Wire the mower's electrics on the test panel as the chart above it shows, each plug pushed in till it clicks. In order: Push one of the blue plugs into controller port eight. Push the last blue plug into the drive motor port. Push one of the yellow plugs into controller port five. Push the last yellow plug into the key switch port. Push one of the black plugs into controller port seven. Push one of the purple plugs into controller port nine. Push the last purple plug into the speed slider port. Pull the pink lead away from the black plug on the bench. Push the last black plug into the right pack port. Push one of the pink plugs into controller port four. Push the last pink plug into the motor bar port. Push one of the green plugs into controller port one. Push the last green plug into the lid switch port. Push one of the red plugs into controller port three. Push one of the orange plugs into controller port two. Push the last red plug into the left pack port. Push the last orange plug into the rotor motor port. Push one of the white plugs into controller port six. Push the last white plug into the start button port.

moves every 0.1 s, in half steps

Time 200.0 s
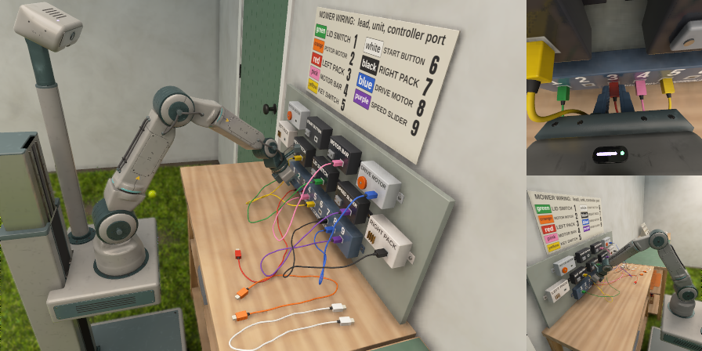C529 R547664522563576518528500404017e442577476

hold
R502500500
hold
hold
hold
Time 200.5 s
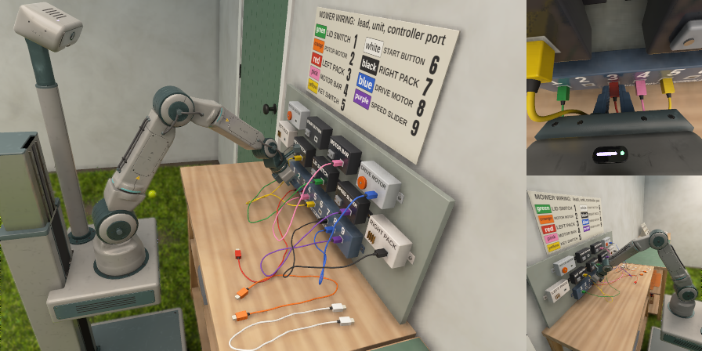C529 R547664522563576518528500404017e442577476

hold
R500500500
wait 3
R500500500500500500513
hold
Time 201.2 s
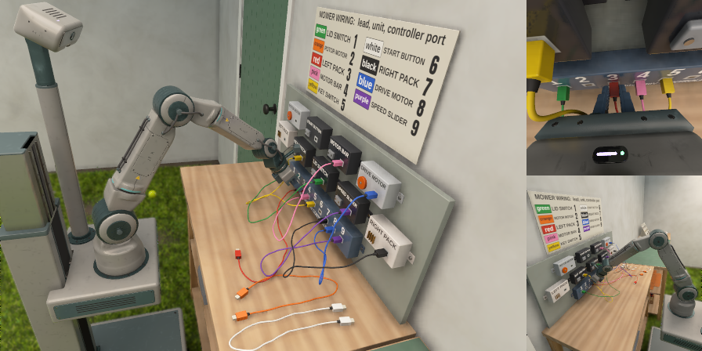C529 R547664522563575518528500404029e442577476

hold
hold
R496492497500500498500
R487476494501500496500
R467456487
